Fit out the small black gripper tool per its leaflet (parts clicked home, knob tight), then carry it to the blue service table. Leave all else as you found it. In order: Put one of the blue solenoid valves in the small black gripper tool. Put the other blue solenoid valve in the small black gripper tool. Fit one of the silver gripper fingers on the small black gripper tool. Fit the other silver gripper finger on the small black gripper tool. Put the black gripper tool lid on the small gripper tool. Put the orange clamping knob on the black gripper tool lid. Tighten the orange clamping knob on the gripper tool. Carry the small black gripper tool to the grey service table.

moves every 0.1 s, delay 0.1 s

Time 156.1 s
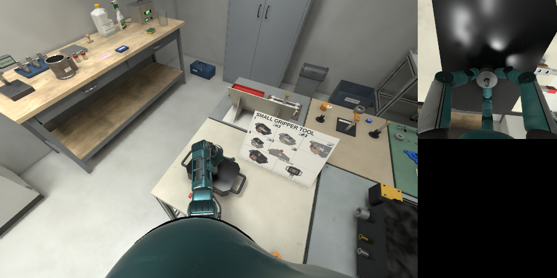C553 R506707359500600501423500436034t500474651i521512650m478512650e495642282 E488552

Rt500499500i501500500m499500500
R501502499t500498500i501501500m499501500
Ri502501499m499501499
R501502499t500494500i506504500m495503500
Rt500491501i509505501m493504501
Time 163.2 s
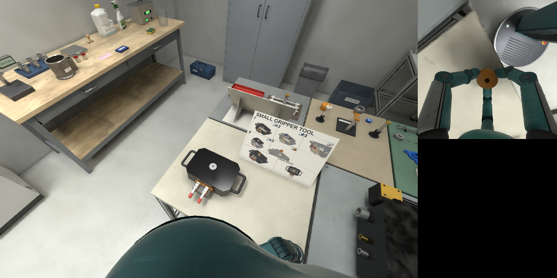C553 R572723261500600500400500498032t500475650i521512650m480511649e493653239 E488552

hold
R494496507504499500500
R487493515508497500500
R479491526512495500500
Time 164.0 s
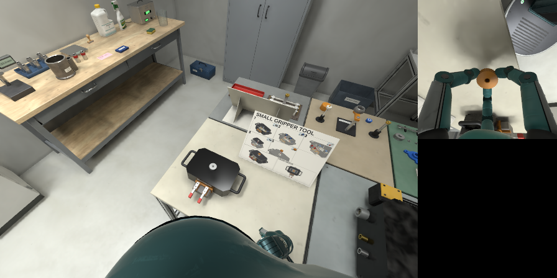C553 R560717278500597525401503488032t500475650i521512650m480511649e483652234 E488552

R475480543516491501500m534482477
R475479543514490501500m534482476
R475478544512489501500m534482476
R474479544510487501500m534482476
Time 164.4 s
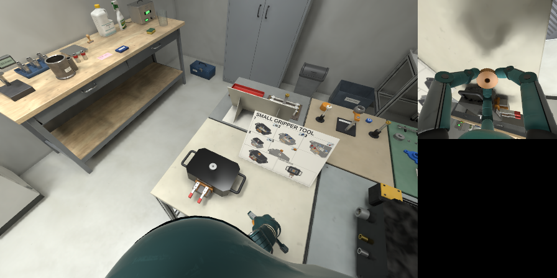C553 R549708297494590544403506476032t500475650i521512650m480511650e482651230 E488552

R474481545508486501500m534482476
R474483545505484501500m534482476
R473485546502483501500m534482476
R472488546499483499500m534482476
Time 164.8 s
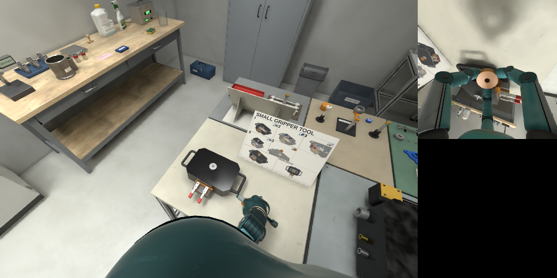C553 R538700316484585550410508457032t500475650i521512650m480511650e489652231 E488552

R471491547497483498500m534483476
R471493546494483496500m534483476
R472495543492483495500m534483476
R473496540491485494500m534483476
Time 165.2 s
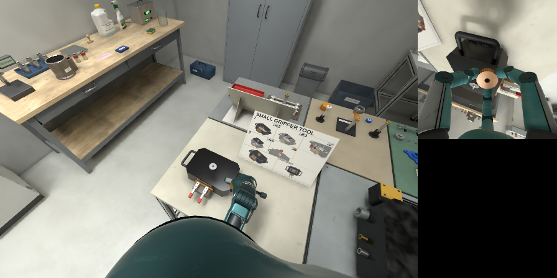C553 R526697334477589539424508436032t500475650i521512650m480511650e498653244 E488552

R473497537490487492500m534483476
R474496534489488491500m534483476
R475495531489489490500m534483476
R476495529489491489500m534483476
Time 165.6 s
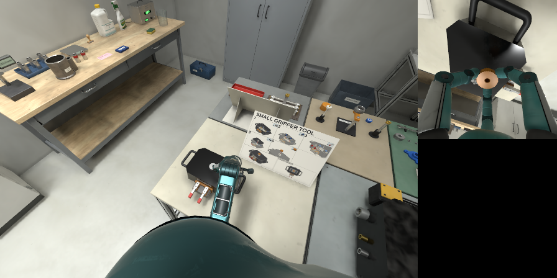C553 R515696349482596520438505421032t500475650i521512650m480511650e501650262 E488552

R478496525489492488500m534483476
R482496518490493490500m534483476
R487498512493495492500m535483476
R492501507496497495500m535483476
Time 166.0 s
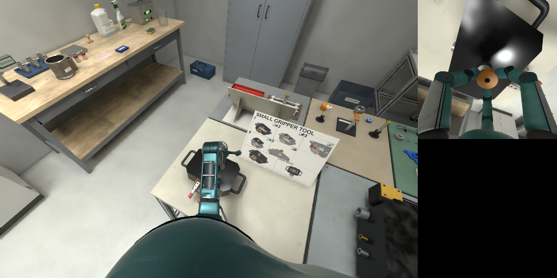C553 R507695358496600503448501415032t500475650i521512650m480511650e498645276 E488552

R496503503498499497500m535483476
Ri465481475m535483476
R500501500i465481475m535483476
R500500500500500500500i465481475m535484476
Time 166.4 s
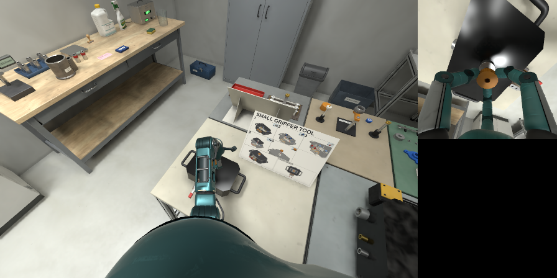C553 R506695359500600500449500414032t500475650i521512650m480511650e497644278 E488552

Ri465481475m535484476
Ri465481475m535484476
Ri465481475m535484476
Ri465481475m535484476
Ri465481475m535484476
Ri465481475m535484476
Ri465481475m535484476
R500501500i465481475m535484476
R500506500i465481475m535484476
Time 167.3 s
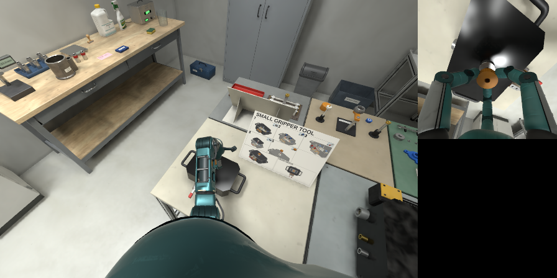C553 R506696359500600500449500414032t500475650i521512650m480511650e497644278 E488552

R499511501i465481475m535484476
R499512500i464481474m535484476
R500510500i464481474m535484476
R500509500i464481474m535484476
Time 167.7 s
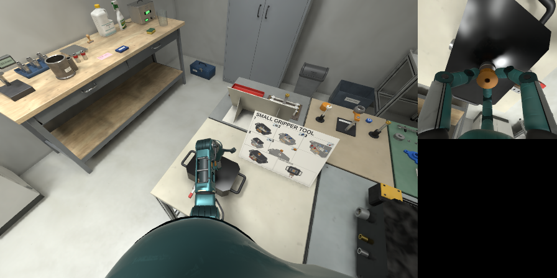C553 R506700360500600500449500414032t500475650i521512650m480511650e497644278 E488552

R501508500i464481474m535484476
Ri464481474m535484476
Ri464481474m536484475
R502502500i464481474m536484475
Ri464481474m536484476
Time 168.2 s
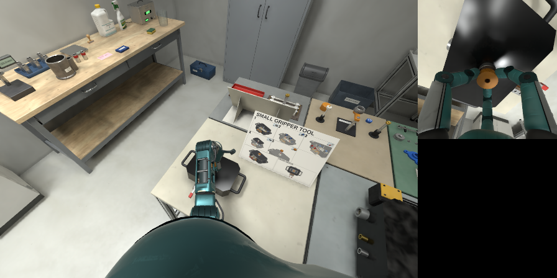C553 R506702360500600501449500414032t500475650i521512650m480511650e497644278 E488552

R502502500500502500500i464481474m536484476
R502502500499516500500i464481474m536484476
R502502500499532500500t500526487i464481474m536484476
R501502500499545500500i464481474m536484476
R501502500499552500500i464481474m536484476
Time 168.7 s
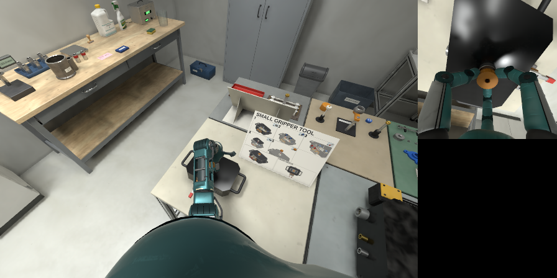C553 R506702360500600500426500432032t500475650i521512650m480511650e495642283 E488552

R501502500499555500500i464481474m536484476
R502502500500555500500i464481474m536485476
R501502500499550500500i464481474m536485476
R501501499499542500500i464481474m536485476
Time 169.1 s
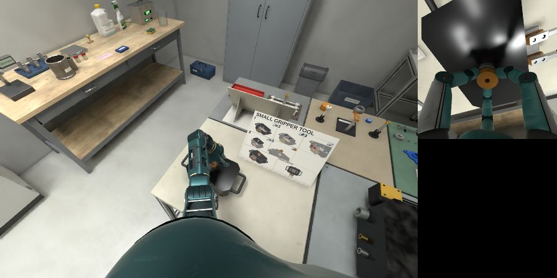C553 R506702360500600501401499511032t500475650i521512650m480511650e493632297 E488552

R501501499499530500500i464481474m536485476
R501501499499519500500i464481473m536485475
Ri463481473m536485475
Ri463481473m536485475
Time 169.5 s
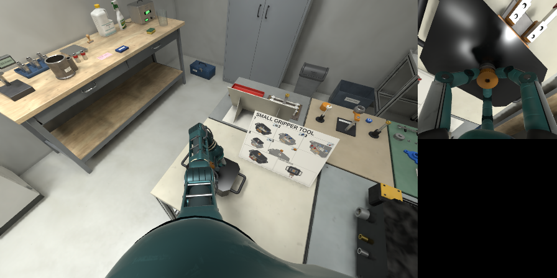C553 R506702360500600501408500540032t500475650i521512650m480511650e493626303 E488552

R501501499500501500500i463481473m536485475
Ri463481473m536485475
Ri463481473m536485475
Ri463481473m536485475
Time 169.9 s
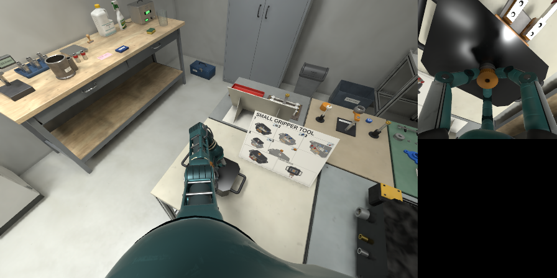C553 R506701360500600501409500541033t500474651i522513650m480512651e493626303 E488552

Ri463481473m536485475
Rt500525487i463481473m536485475
R501500499t500520491i470485481m528487483
Rt500507498i489494496m511496496
Rt500499500i500500501m500500501
Rt500499500i501500500m499500500
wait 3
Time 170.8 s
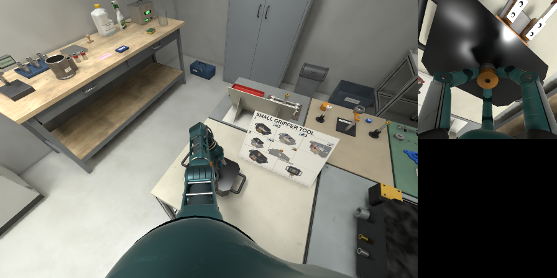C553 R506701359500600501409500541037t500473651i524514651m478513651e493626303 E488552

R500491500501498500500
R500482500503496499500m502499499
R500482501507492498500
R500489500510489496500m501500500
